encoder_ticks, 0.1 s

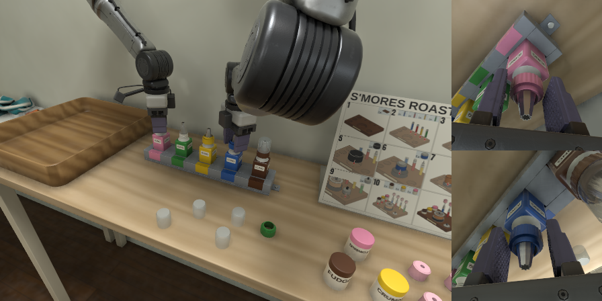R joints -24 -6 -23 100 -15 -80 63, 202 -55 113, 0 0 -100, -65 -76 0, 43. L joints 48 35 -127 106 26 -54 -134, 211 186 112, 0 0 -100, 87 50 0, 42. Torso joints 727. Base. Camera -349 -199 422, 82 25 -51, 33 -94 6
1772,1977,1781,3181,1880,1143,2759,43,2598,2447,598,3250,2349,1431,525,42,727,0,0,2048

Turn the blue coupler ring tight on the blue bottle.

1778,1988,1770,3181,1887,1139,2735,43,2590,2452,611,3251,2349,1427,548,42,727,0,0,2048
